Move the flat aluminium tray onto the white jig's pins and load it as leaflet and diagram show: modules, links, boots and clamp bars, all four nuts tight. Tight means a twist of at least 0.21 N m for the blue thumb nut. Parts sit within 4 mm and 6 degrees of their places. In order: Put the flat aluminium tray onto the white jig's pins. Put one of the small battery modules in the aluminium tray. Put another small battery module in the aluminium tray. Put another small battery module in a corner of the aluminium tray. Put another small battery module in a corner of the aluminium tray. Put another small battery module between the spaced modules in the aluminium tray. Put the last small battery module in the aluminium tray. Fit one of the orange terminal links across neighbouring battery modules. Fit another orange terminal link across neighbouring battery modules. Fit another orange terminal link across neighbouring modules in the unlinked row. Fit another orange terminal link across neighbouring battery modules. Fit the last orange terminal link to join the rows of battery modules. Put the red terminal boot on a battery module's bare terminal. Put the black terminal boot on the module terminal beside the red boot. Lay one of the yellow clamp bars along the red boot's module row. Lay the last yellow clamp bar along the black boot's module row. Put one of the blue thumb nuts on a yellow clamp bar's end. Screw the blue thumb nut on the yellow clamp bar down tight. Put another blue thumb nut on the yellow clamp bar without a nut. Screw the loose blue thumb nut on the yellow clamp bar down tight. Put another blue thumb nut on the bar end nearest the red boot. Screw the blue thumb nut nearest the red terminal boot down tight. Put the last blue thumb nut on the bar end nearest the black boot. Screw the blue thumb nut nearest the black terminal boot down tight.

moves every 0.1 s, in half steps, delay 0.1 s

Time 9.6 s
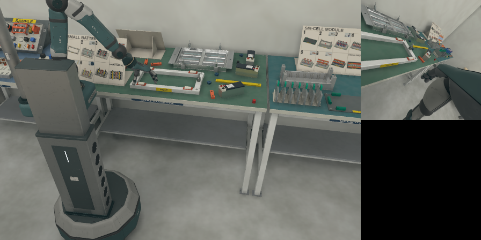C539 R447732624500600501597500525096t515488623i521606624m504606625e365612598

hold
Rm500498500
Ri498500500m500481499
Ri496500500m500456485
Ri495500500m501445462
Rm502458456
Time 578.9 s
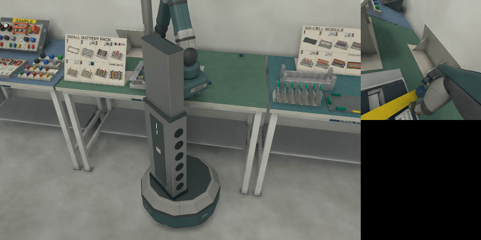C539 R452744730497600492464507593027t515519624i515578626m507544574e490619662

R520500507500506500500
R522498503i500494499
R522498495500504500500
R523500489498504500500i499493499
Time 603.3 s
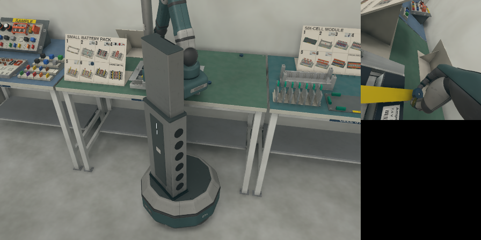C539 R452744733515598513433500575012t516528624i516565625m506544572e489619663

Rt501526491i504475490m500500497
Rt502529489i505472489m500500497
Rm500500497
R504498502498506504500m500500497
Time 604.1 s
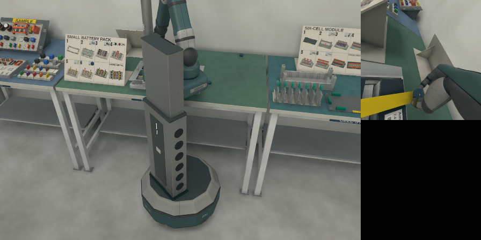C539 R452744733507600504447500585011t513528624i515565625m506544565e489619663

R512498505489540523500t507528489i505474489m500501498
R514500503490540525500
R514500503492540526500
R512500501495534522500
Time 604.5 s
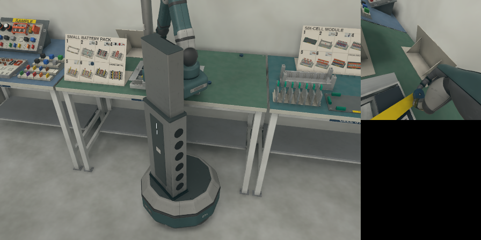C539 R452744734486599497477500597011t510529623i516565625m506545563e490619664

R508500500497518512500t510527490
hold
Rt512528490i503473489
hold
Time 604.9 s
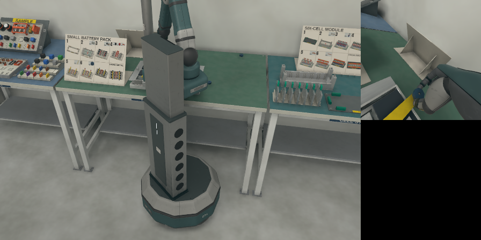C539 R452744734480598497484500599010t510529623i517565625m506545563e490619664

R504500500500506504500t512528490i501472488
R500500498499518514500t510528489i494471486
R502500498499526522500
R506502498499530524500t514528489i501472488
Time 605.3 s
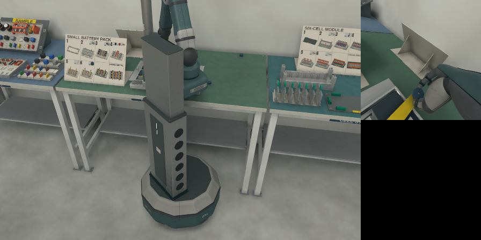C539 R453744734471596499496500600010t510530623i519564625m506545563e491619664

R508502498500530526500
R510502497502530528500
R510502499502526526500t517527489i502472488
R508502500501516514500
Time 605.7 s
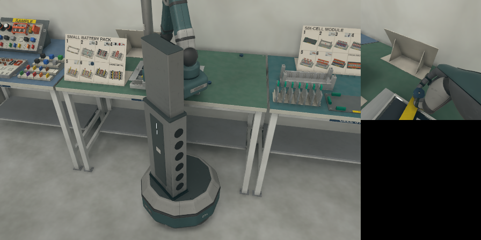C539 R453744733455589506514500599009t509531623i518565626m506545563e491620665

Rt519526490i503473489
R508502499500502500500t520526490i505475490
hold
Ri500470486
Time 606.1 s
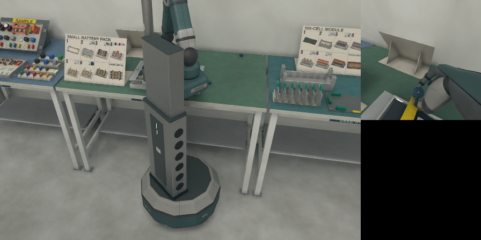C539 R453745733452587509518500598010t512530623i521566626m506545563e490620666

Rt510516496i498480493
Rt502503499i501496499
Rt501499500i504501500
Rt501497500i503504500
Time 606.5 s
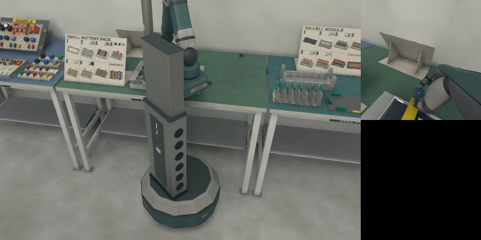C539 R453744733452587509518500598012t511529623i519567626m506545563e490620666

R504500502t502491500i502508500m500500502
Rt504490501i499509500m500499506
Ri496504500m500498507
Rt502497501i495500500m500499507
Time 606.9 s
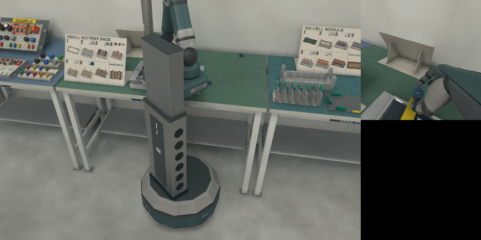C539 R453744734452587509518500598025t514519624i520576626m506544568e490620666

R504490500i496500499m500500506
R512466503500502500500
R532458508500506498500
R565480518500512494500m500500501
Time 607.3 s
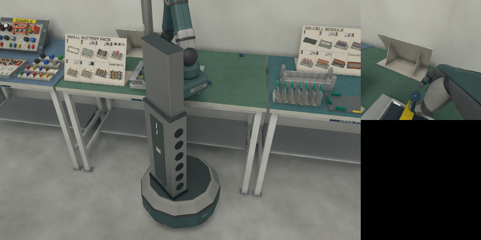C539 R455740734452587510520500598026t515519624i516575625m506544573e492619663

R590504528500516492500
R600514530498518492500
R604516530498520492500
R606514531499518490500
